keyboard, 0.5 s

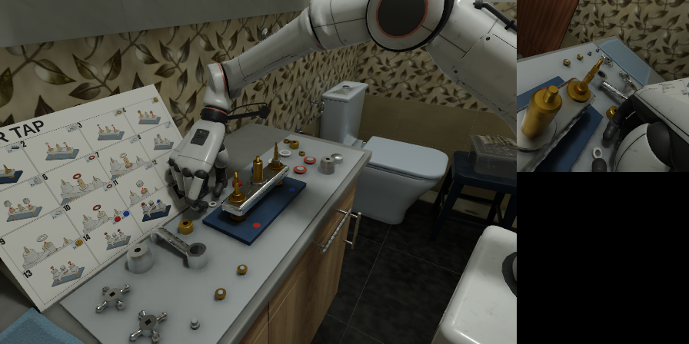R -124 436 583, -1 100 0, -43 0 -91, 17, tips 24 39 155, 24 94 156, 9 61 105, -14 57 94, -30 56 84. Base. Camera 453, -1 52 86, 100 2 0

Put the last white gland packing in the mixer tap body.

> d4 f9 x9 thumb 0 5 0 index 2 -8 0
